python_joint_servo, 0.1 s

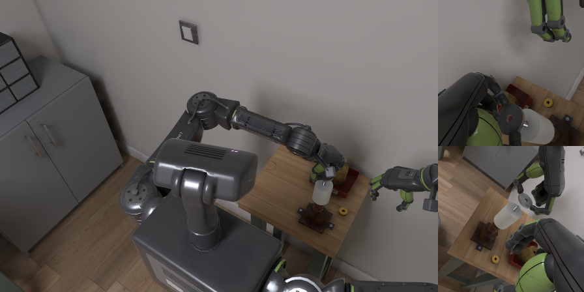R joints 120 64 -116 91 135 -74 -65, 452 -290 267, 1 0 -100, 8 100 0, 52, tips 15 13 124, 24 80 125, 6 81 125, -10 40 66, -22 39 60. L joints 100 9 -89 98 67 -74 65, 461 -111 248, 0 0 -100, -88 48 0, 24, tips 16 -20 107, 16 -73 108, 6 -45 65, -10 -42 58, -22 -41 53. Torso joints 442. Base. Camera -241 -273 1146, 52 42 -74, 57 -82 -7
right.servo_j([2.099, 1.116, -2.019, 1.593, 2.365, -1.286, -1.139])
right.gripper.move(0.052)
right.move_thumb(0.015, 0.013, 0.124)
right.move_index(0.024, 0.080, 0.125)
right.move_middle(0.006, 0.081, 0.125)
right.move_ring(-0.010, 0.040, 0.066)
right.move_little(-0.022, 0.039, 0.060)
left.servo_j([1.737, 0.152, -1.546, 1.711, 1.164, -1.291, 1.138])
left.gripper.move(0.024)
left.move_thumb(0.016, -0.020, 0.107)
left.move_index(0.016, -0.073, 0.108)
left.move_middle(0.006, -0.045, 0.065)
left.move_ring(-0.010, -0.042, 0.058)
left.move_little(-0.022, -0.041, 0.053)
torso.move(0.442)
base.move(0.000, 0.000, 0.000)

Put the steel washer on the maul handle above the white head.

right.move_thumb(0.015, 0.014, 0.124)
right.move_index(0.024, 0.081, 0.125)
right.move_little(-0.021, 0.039, 0.060)
left.servo_j([1.708, 0.152, -1.565, 1.720, 1.127, -1.276, 1.155])
left.gripper.move(0.009)
left.move_thumb(0.016, -0.024, 0.106)
left.move_index(0.017, -0.068, 0.107)
left.move_ring(-0.011, -0.042, 0.058)
left.move_little(-0.021, -0.041, 0.053)
